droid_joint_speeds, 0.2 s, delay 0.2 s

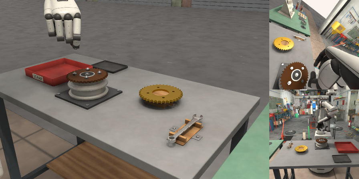R joints -16 11 94 -71 124 89, 517 13 188, 0 -1 -100, -42 -91 1, 10, tips 24 44 155, 25 89 157, 9 62 105, -14 57 94, -30 56 85. Torso joints 409. Base. Camera 18 -751 409, 66 64 -39, 69 -73 -1

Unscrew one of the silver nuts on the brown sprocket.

[0.30, 0.68, -0.80, 0.05, 1.01, 0.61, 0.92, 0.000, 0.000, 0.000, 0.000, 0.000, 0.000, 0.000, 0.000, 0.000, 0.000, 0.000, 0.000, 0.000, 0.000, 0.000, 0.000, 0.000, 0.000, 0.00]
